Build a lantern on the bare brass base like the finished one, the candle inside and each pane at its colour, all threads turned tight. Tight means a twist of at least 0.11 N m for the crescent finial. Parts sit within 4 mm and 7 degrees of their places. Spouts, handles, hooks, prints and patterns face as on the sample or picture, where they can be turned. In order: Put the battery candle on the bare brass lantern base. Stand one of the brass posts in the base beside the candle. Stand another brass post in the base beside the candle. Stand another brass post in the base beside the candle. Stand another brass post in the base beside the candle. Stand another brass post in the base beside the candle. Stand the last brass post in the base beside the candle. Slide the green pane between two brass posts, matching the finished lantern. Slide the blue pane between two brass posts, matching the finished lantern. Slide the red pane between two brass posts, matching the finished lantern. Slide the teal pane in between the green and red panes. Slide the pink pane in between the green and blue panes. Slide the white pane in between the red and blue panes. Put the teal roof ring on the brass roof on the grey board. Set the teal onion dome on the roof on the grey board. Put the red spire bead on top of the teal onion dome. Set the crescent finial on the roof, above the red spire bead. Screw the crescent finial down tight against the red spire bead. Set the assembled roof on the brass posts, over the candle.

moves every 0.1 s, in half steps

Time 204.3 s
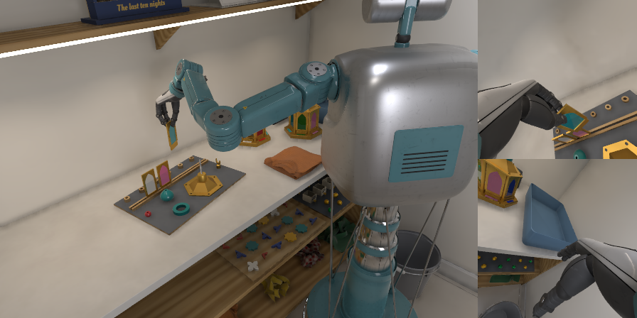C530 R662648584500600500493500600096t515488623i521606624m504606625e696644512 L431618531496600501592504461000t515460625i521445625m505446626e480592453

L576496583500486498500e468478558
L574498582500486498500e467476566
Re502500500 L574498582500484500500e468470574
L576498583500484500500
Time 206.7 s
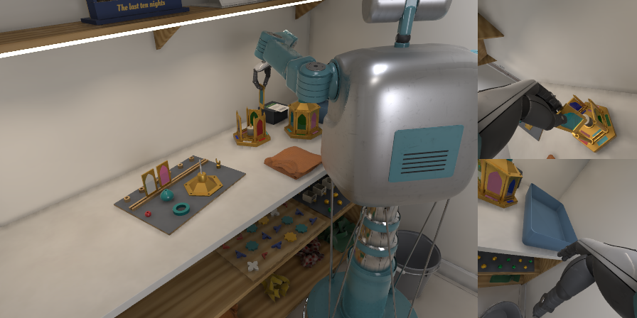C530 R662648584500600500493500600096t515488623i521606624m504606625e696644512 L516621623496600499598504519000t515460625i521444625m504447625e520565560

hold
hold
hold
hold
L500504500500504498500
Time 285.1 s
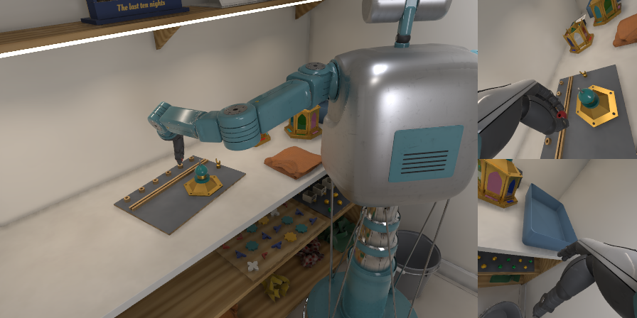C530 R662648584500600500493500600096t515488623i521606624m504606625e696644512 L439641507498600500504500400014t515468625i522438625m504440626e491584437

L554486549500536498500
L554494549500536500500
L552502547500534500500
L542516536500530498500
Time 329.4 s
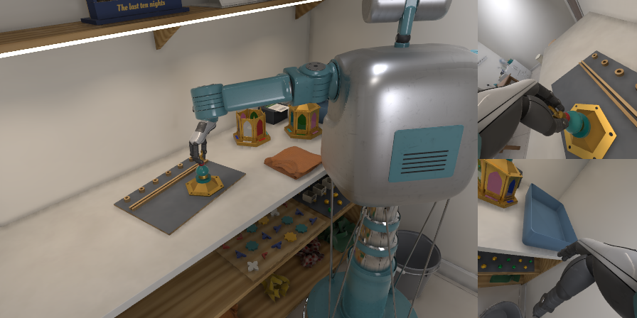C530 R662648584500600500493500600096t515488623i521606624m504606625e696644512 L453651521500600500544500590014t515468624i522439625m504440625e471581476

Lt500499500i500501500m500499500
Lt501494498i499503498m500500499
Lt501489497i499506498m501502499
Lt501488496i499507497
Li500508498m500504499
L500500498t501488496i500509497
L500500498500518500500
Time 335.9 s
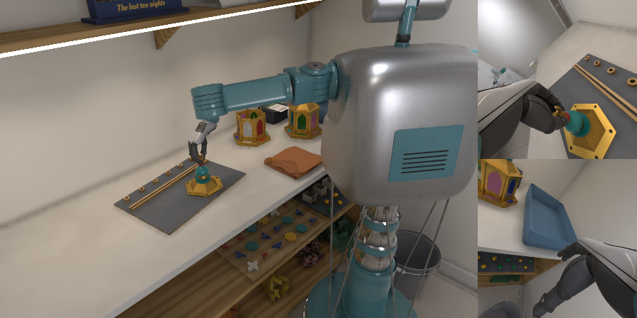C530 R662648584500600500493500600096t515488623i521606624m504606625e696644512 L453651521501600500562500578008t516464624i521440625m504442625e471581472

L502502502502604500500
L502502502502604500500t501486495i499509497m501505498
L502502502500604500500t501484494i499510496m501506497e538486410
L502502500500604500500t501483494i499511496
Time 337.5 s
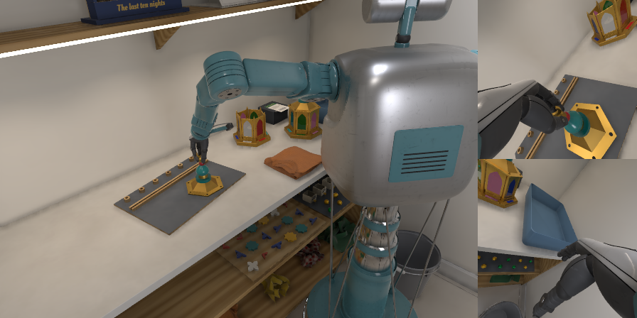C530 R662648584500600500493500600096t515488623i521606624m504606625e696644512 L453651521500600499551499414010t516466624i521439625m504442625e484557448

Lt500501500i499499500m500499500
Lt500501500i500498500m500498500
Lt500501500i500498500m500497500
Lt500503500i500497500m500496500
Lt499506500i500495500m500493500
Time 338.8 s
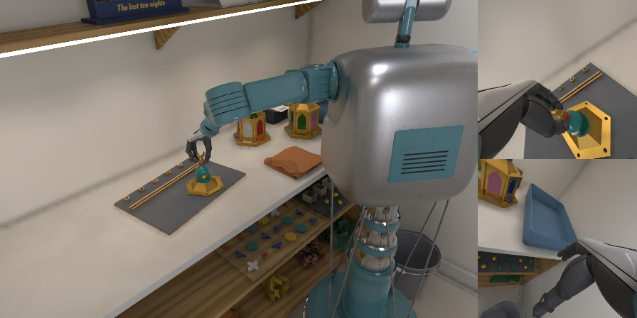C530 R662648584500600500493500600096t515488623i521606624m504606625e696644512 L453651521501600500592499461023t515472624i521434625m504434625e485572443

L498498502498396502500
L498500500498396500500
L498500500498396500500e457528585
L500500500498398500500
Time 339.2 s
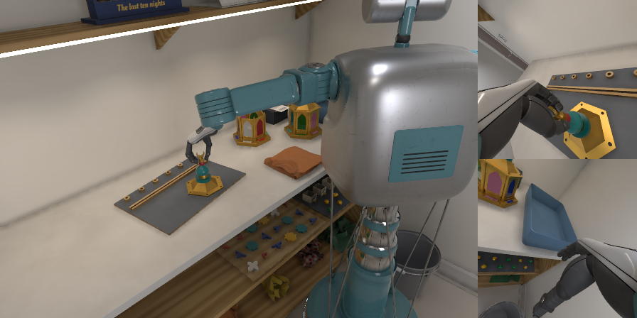C530 R662648584500600500493500600096t515488623i521606624m504606625e696644512 L453651521501600501596499527023t515472624i521434625m504434625e476579458

L500500500498398500500
L500502500498402500500
L500500500498416500500
L500500500498438500500
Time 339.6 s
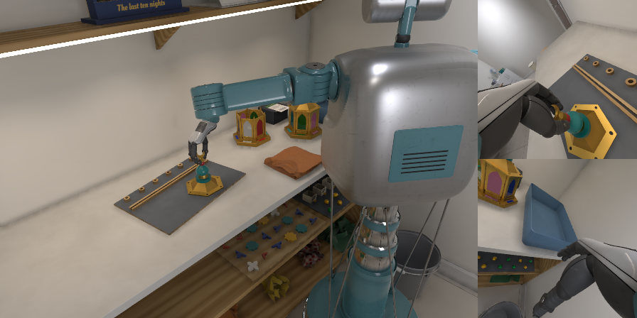C530 R662648584500600500493500600096t515488623i521606624m504606625e696644512 L453651521500600501551499586023t515472624i521434625m504434625e471580474

L502500500500468500500
hold
L500500500
hold
Lt500495500i500502500m500503500
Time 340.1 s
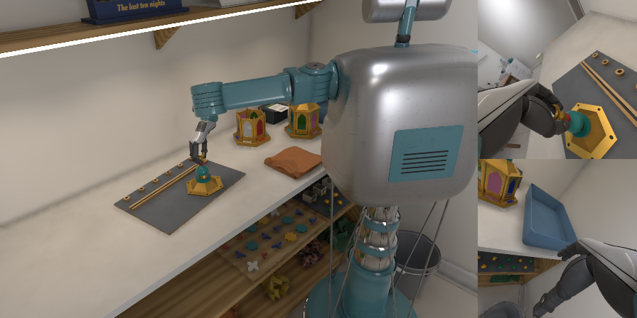C530 R662648584500600500493500600096t515488623i521606624m504606625e696644512 L453651521500600501543499590023t515472624i521434625m504434625e470580476

Lt500494500i500504500m500505500
hold
Lt500495500i500504500m500505500
Lt500501500i500504500m500504500
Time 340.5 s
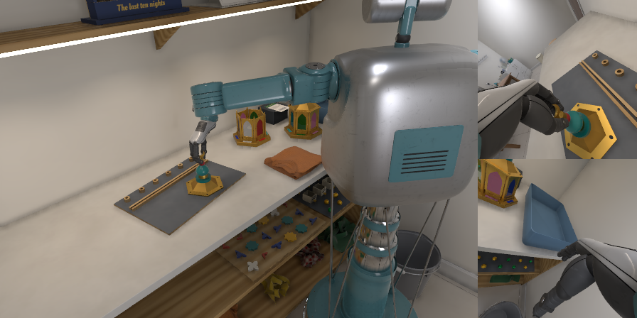C530 R662648584500600500493500600096t515488623i521606624m504606625e696644512 L453651521500600501544499590014t515468625i521438625m504439625e470580476

hold
Lt500496499i501500500m500500499
Lt501488497i500503499m500501499
Lt502481494i500507497m500503498
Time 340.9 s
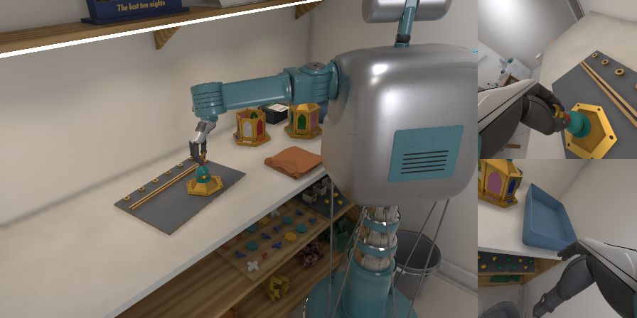C530 R662648584500600500493500600096t515488623i521606624m504606625e696644512 L453651521500600501544499590013t515468625i521440625m504441625e470580476

Lt502480493i499510496m500505498
Lt501482494i499511496m500506498
Lt501487496i499509497m500505498
L500500500500512500500t500489497i500507498
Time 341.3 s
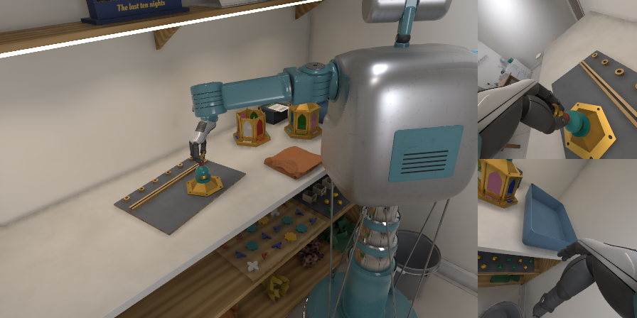C530 R662648584500600500493500600096t515488623i521606624m504606625e696644512 L453651521500600501544499590009t516464624i521440625m504441625e470580476

L500502500498552500500e508506471
L500502500498586500500
L502502500500600500500t500488496
L502502500500604500500t501486495i499509497
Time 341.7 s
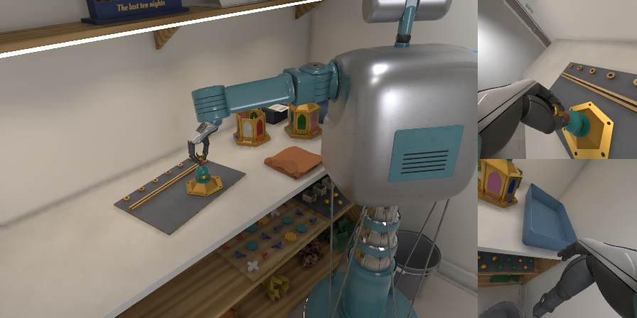C530 R662648584500600500493500600096t515488623i521606624m504606625e696644512 L453651521500600500578500563010t515465624i521440625m504441625e473580466

L500502500500604500500t501484494i499510496m501505498e536490412
L500502500500602498500t501483494i499511496m501506498
L500502500500602498500
L502502500500604500500
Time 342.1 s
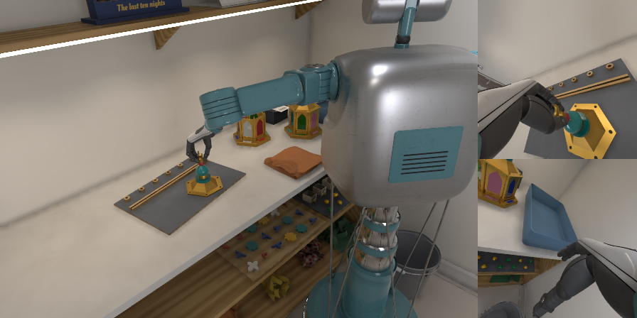C530 R662648584500600500493500600096t515488623i521606624m504606625e696645513 L453651521500600499598499481009t515465624i521440625m504441625e481576448

L502502498502604500500t502483494i499510497
L500502498502598498500e521440481
L500502498500582498500
L500502500502560500500
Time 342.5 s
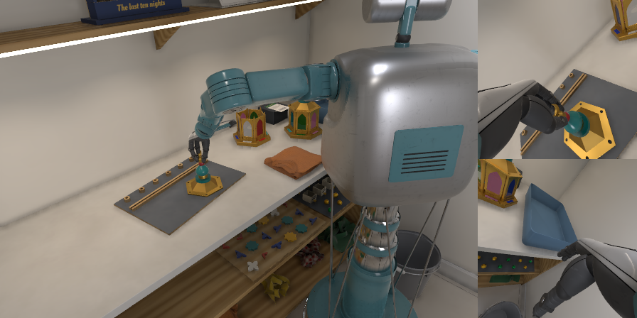C530 R662648584500600500493500600096t515488623i521606624m504606625e696644512 L453651521500600499567499426009t515464624i521440625m504441625e486563444

L500502502502532500500
hold
hold
Lt501485495i500509497
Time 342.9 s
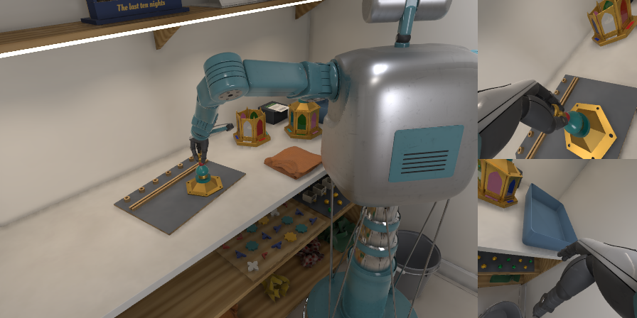C530 R662648584500600500493500600096t515488623i521606624m504606625e696644512 L453651521499600500551500414009t516464624i520440625m504441625e485557447

Lt500493498i500504499m500503499
L500500502t500501500i500499500m500499500
hold
Lt500501500i500498500m500498500
Lt500501500i500498500m500497500
Lt500503500i500496500m500496500
Lt500505500i500496500m500495500
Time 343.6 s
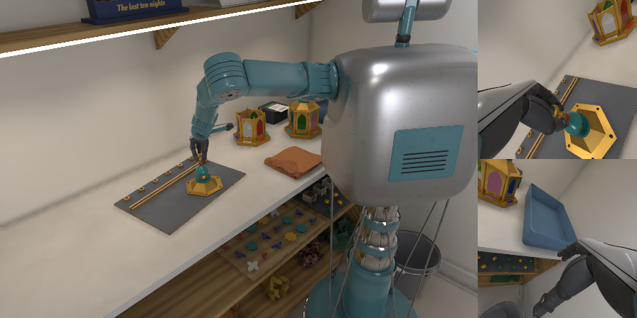C530 R662648584500600500493500600096t515488623i521606624m504606625e696644512 L453651521499600500551500414015t515468625i521438625m504438625e485557447

Lt500505500m500497500
Lt500503500
hold
L500502500498474500500e504528482
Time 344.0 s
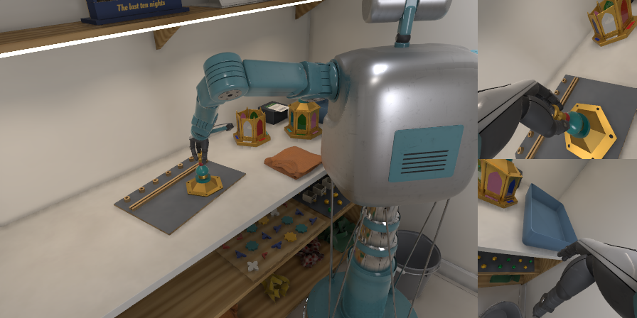C530 R662648584500600500493500600096t515488623i521606624m504606625e696644512 L453651521499600500551500414023t515472625i521434625m504435625e484557448

L500502500498440500500
L500500502500416500500
L500498502502406500500
L498498502500402502500
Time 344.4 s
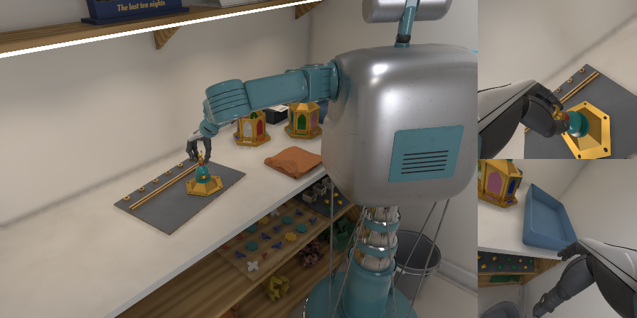C530 R662648584500600500493500600096t515488623i521606624m504606625e696644512 L453652521501600500589499454023t515472625i521434625m504435625e484572444

L498500502498400502500
L498500502498400500500
L498500500498400500500
L500502498498400500500e463524584
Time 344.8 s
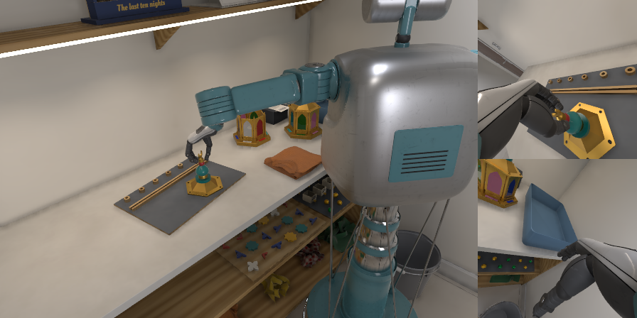C530 R662648584500600500493500600096t515488623i521606624m504606625e696644512 L453651521500600500596500526023t515472625i521434625m504435625e476578459

L500502498498400500500
L498500500498408500500
L500500500498424500500
L500500500498448500500
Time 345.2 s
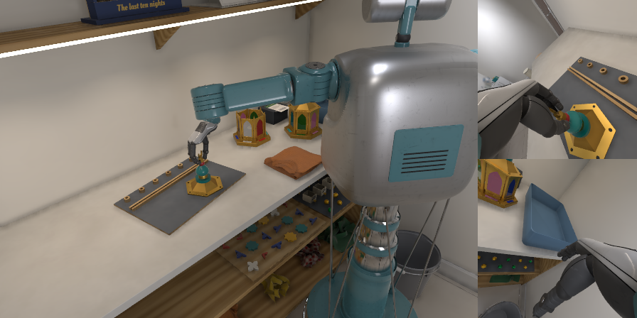C530 R662648584500600500493500600096t515488623i521606624m504606625e696644512 L453651521500600500559500581023t515472625i521434625m504435625e471580473

L500500498498476500500
L500500498500494500500
hold
hold
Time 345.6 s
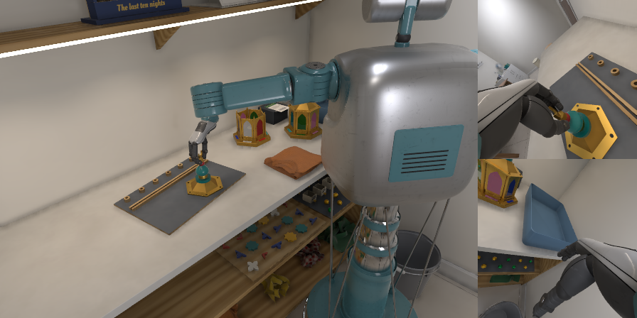C530 R662648584500600500493500600096t515488623i521606624m504606625e696644512 L453651521500600500550500587023t515472625i521434625m504435625e471580475

Lt500494500i500504500m500505500
hold
Lt500494500i500504500m500505500
Lt500495500i500504500m500505500
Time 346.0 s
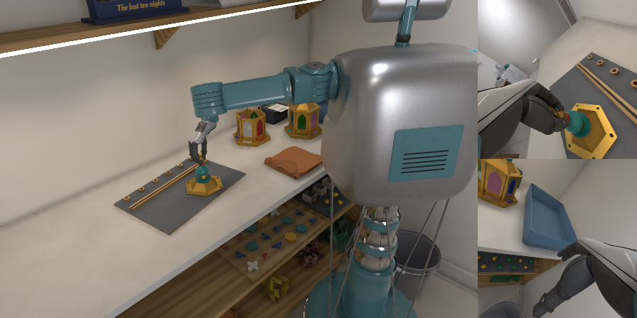C530 R662648584500600500493500600096t515488623i521606624m504606625e696644512 L453651521500600500550500586014t515468625i521438625m504439625e471580475

Lt500500499i500504500
Lt500497499i500502500m500501500
Lt501489497i500505498m500501499
Lt502482494i500509496m500503497
Lt502481494i500510496m500504498
L500502500i499512496m501506498
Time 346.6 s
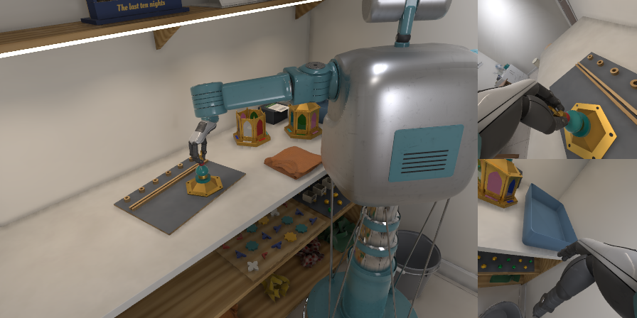C530 R662648584500600500493500600096t515488623i521606624m504606625e696644512 L453651521500600500550500586010t515465624i521439625m504441625e471580475

L500502500500518500500
L500502500500556500500
L500502500500588500500e516502438
L500502502502600500500
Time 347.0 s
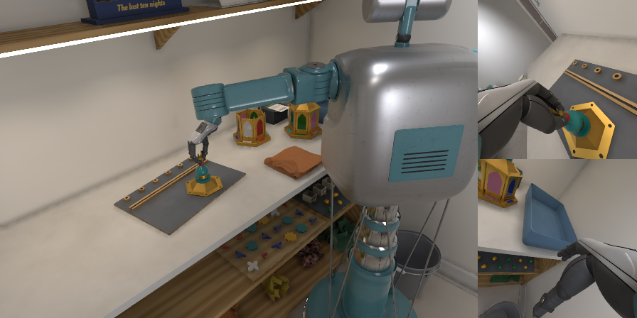C530 R662648584500600500493500600096t515488623i521606624m504606625e696644512 L453651521500600499578500563008t517464624i521439625m504443625e472580469

L502502502502600498500
L502502502500600498500e535482416
L502502502500602500500
L502502502502602500500
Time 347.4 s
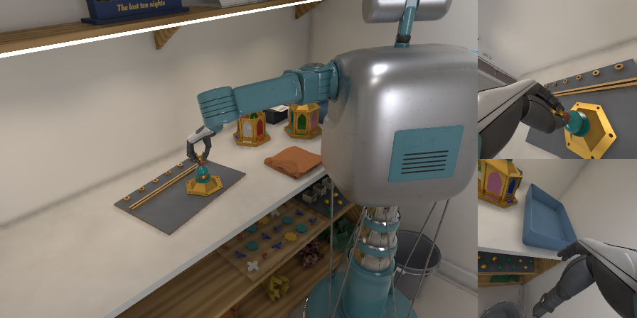C530 R662648584500600500493500600096t515488623i521606624m504606625e696644512 L453652521500600499600500494008t517464624i521439625m504443625e479577451

L502502500502602500500e542464439
L502502500500602500500
L502502500500594500500t499484494m500504498
L502502500502578498500
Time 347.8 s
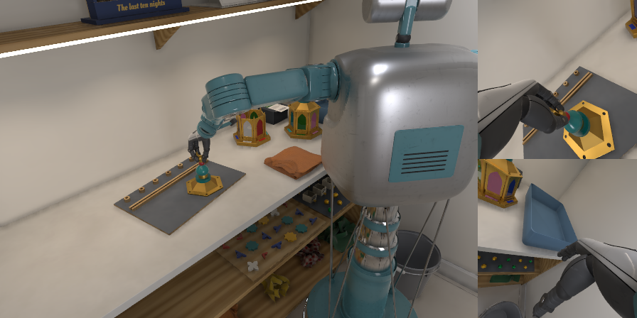C530 R662648584500600500493500600096t515488623i521606624m504606625e696644512 L453652521500600499576499435008t517464624i521439625m504443625e485565444

L500502500502554498500
L500502502502526500500
hold
hold
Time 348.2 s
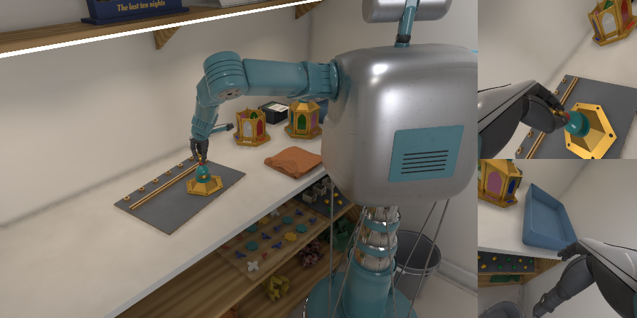C530 R662648584500600500493500600096t515488623i521606624m504606625e696644512 L453652521499600500551500414008t517464624i521439625m504443625e484557448

Lt498487496i500510497m500503499
Lt499495499i500504499m500501500
L500500500t500501500i500499500m500499500
Lm500499500
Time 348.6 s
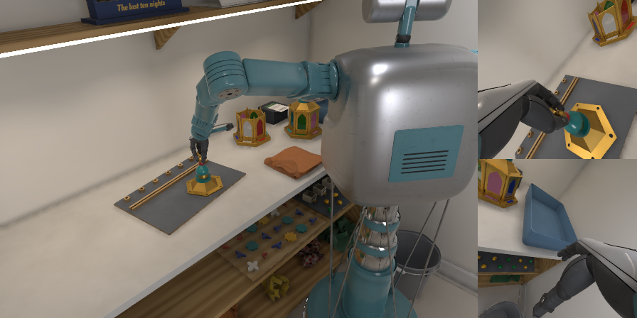C530 R662648584500600500493500600096t515488623i521606624m504606625e696644512 L453651521500600500551500414010t517465624i521438625m504442625e484557448

Lt500502500i499498500m500498500
Lt500502500i500498500m500497500
Lt500505500i500495500m500494500
Lt499505500i500495500m501493500
Li500497500m500495500
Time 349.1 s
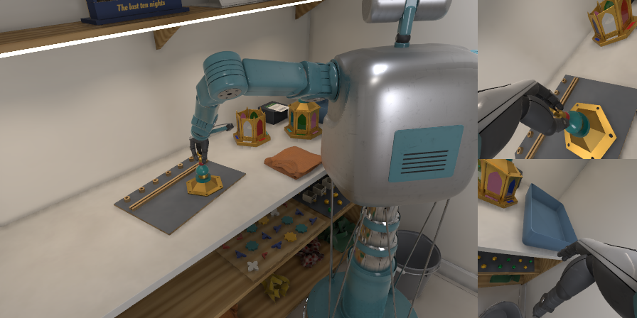C530 R662648584500600500493500600096t515488623i521606624m504606625e696644512 L453652521500600500551500414018t517469624i521435625m504437625e484557448

Li500501500m500498500
L500500500500496500500t499501500
L502502500498468500500e505538478
L500502502498434500500
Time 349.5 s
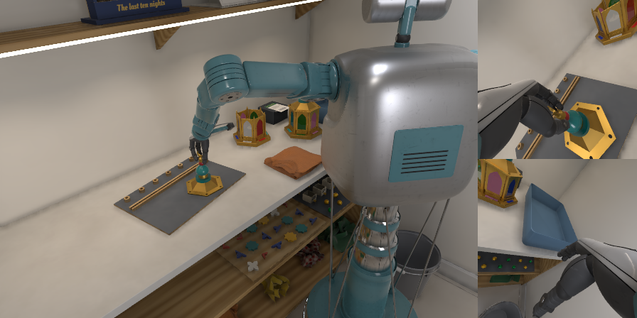C530 R662648584500600500493500600096t515488623i521606624m504606625e696644512 L454652521500600499559499419022t515472624i521434625m504434625e485560446

L497498504500412500500
L497498504500402500500
L498498502500398502500
L498498502500396502500
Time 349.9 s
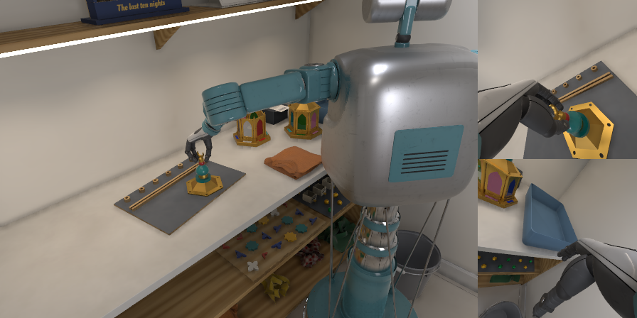C530 R662648584500600500493500600096t515488623i521606624m504606625e696644512 L453651522501600500597500477022t515472624i521435625m504434625e481574448

L498500500498398500500e457534583
L498500500498398500500
L498500500498398500500
L500500500498398500500
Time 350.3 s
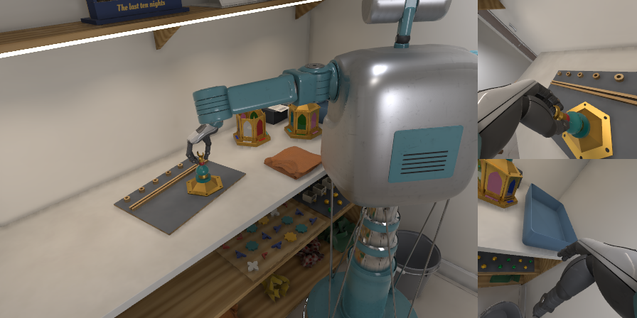C530 R662648584500600500493500600096t515488623i521606624m504606625e696644512 L453651522500600501586499550022t515472624i521435625m504434625e473580465

L500500500498408500500
L500500500498424500500
L500500500498452500500
L500500500500480500500
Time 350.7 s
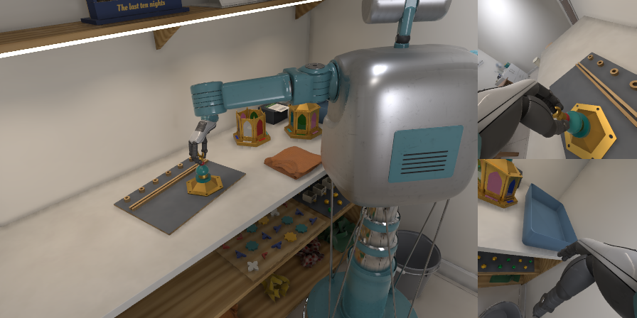C530 R662648584500600500493500600096t515488623i521606624m504606625e696644512 L453651522500600500549500587022t515472624i521435625m504434625e470580477

hold
hold
Lt500497500i500503500m500503500
L500502498t500495500i500505500m500504500
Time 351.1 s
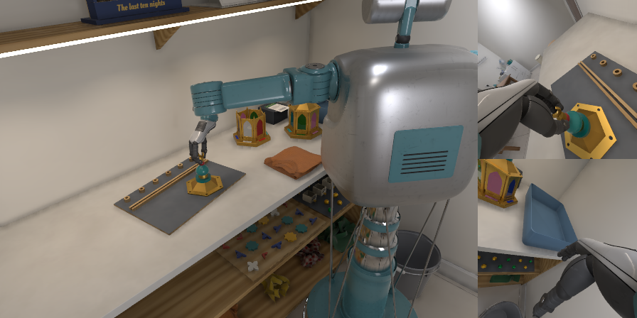C530 R662648584500600500493500600096t515488623i521606624m504606625e696644512 L453651522500600500545500589020t515471624i521436625m504435625e470580477

Li500505500m500504500
Lt500495500i500505500m500504500
Lt500501500i500504500m500504500
Lt500499500i500501500m500499501
Lt500493498i500504499m500500499
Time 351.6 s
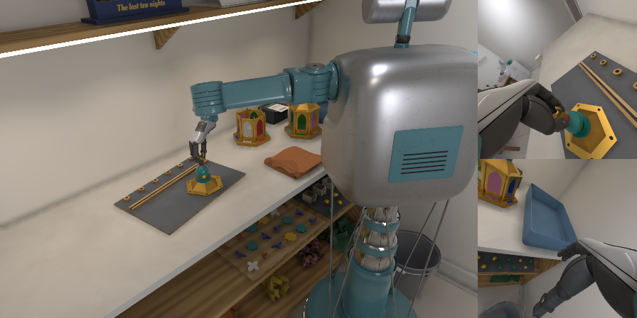C530 R662648584500600500493500600096t515488623i521606624m504606625e696644512 L453651522500600500545500589013t515468625i521440626m504440625e470580477

Lt501486496i500507497m500502499
Lt501483494i500510496m501504498
Li499510496
L500502500500508500500t501484495i499512496m500504499
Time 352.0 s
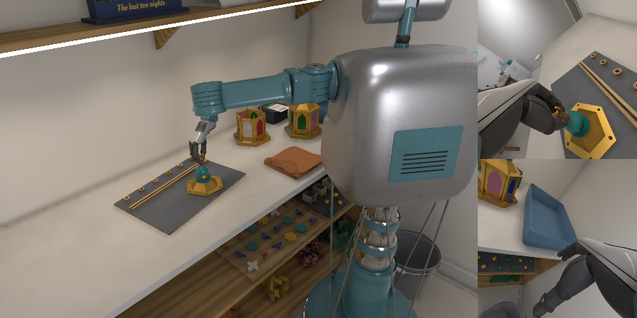C530 R662648584500600500493500600096t515488623i521606624m504606625e696644512 L453651522500600500546500589009t515465624i521441625m504440624e470580477

L500502502498544500500t501488496i499510497
Re500498500 L500502502498582498500t501489497i499509497m500503499e511504449
L502502502500598498500t502487496i499510497
L502502500502600500500t502485495i499511496m501504498
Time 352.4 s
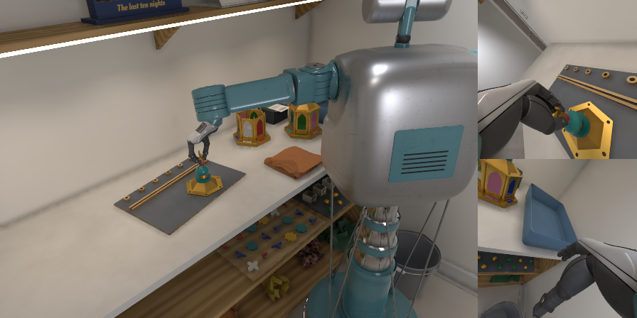C530 R662648584500600500493500600096t515488623i521606624m504606625e696644512 L453652522501600499587500549009t515465624i521441625m504441625e472580468

L502502502502602500500t503483494i499512495
L502502502500602500500e538482414
L502502500500602500500
L502502500500600498500i500511496
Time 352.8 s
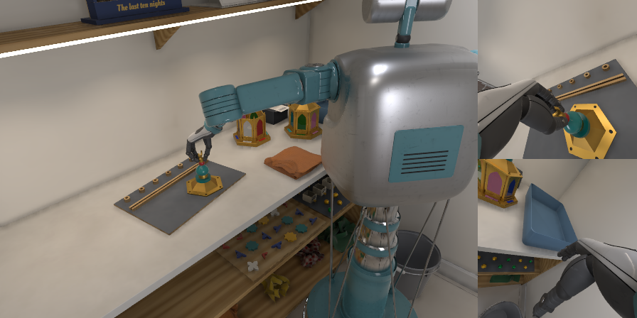C530 R662648584500600500493500600096t515488623i521606624m504606625e696644512 L453652522500600499597500476009t516465624i520442625m504441624e480576450

L500502500500600498500
L500502500502596500500
L500500500502582500500e510442497
L500500500502562500500
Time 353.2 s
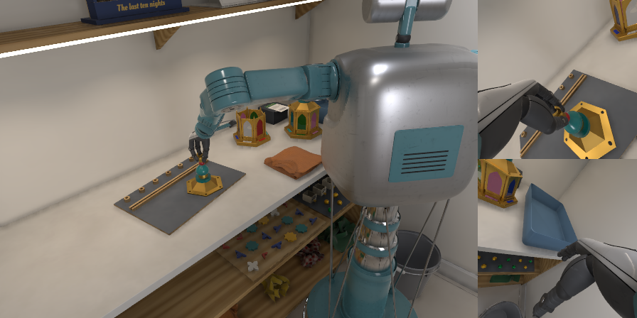C530 R662648584500600500493500600096t515488623i521606624m504606625e696644512 L453652522499600499563500422009t517465624i521441625m504441624e485564444

L498500500502534500500t500486495i499510496m500503499
Lt499489496i499508497m500502499
hold
Lt499487496i499510497
Lt499490497i500508497
Lt500497499i500502499m500501500
Lt500501500i500499500m500499500
Lt500501500i500498500m500498500
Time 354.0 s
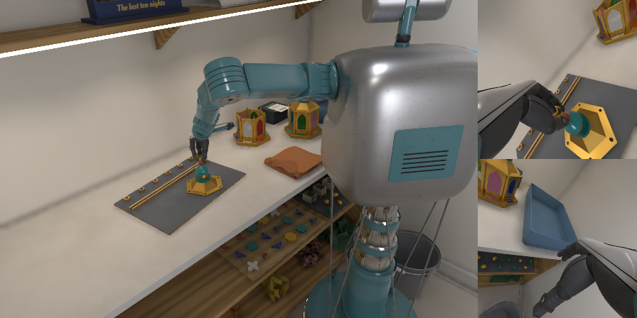C530 R662648584500600500493500600096t515488623i521606624m504606625e696644512 L453651522499600500555500417011t517466624i521440625m504441624e485560447

Lt500502500i500498500m500498500
Lt500502500i500498500m500497500
Lt500504500i500497500m500497500
Li500497500
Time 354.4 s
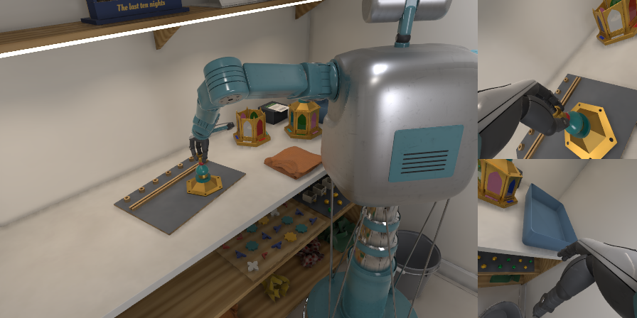C530 R662648584500600500493500600096t515488623i521606624m504606625e696644512 L453651522499600500555500416016t517469624i521437625m504438624e485560447

Lt499503500i500497500m500498500
Lm500498501
L502500500500492498500t498501500
L502502500498460498500e502534486
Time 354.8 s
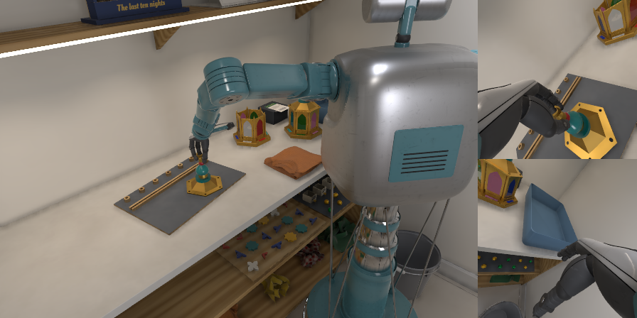C530 R662648584500600500493500600096t515488623i521606624m504606625e696644512 L453652522499600500556500417021t517471624i521435625m504435625e485560446

L500502500498428500500m500499500
L500498502500414502500
L500498502500412502500
L500500502500412500500
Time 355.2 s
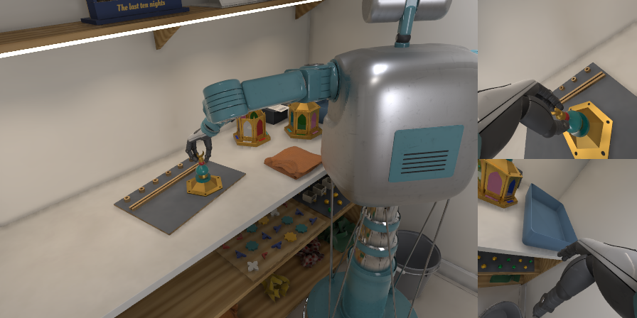C530 R662648584500600500493500600096t515488623i521606624m504606625e696644512 L453652522500600499593500463022t515472624i521434625m504434625e483572446

L498500502500414500500
L500500500498428500500
L500500500498446502500
L500500500498470502500e487510524
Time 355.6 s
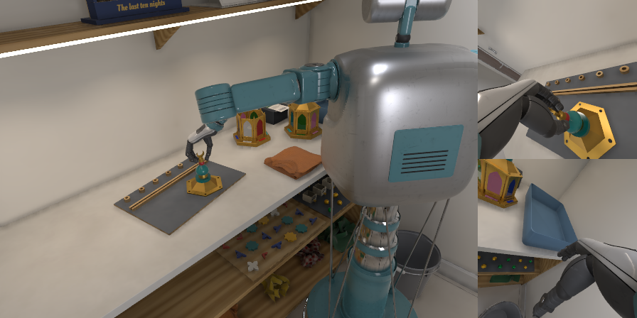C530 R662648584500600500493500600096t515488623i521606624m504606625e696644512 L453651522500600500599500516022t515472624i521434625m504434625e476576458

hold
hold
hold
hold
hold
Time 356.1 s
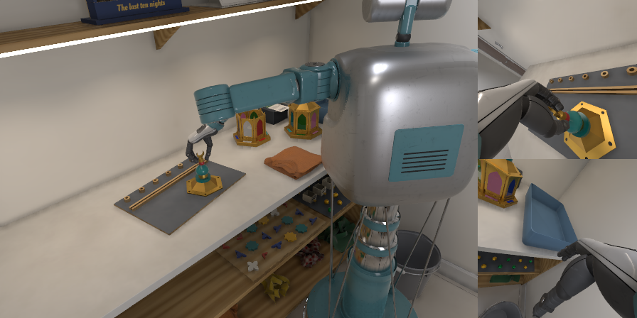C530 R662648584500600500493500600096t515488623i521606624m504606625e696644512 L453651522500600499598500520022t515472624i521434625m504434625e475577459

Lt500495500i500505500m500504500
hold
Li500505500m500504500
Lt500496500i500505500m500505500
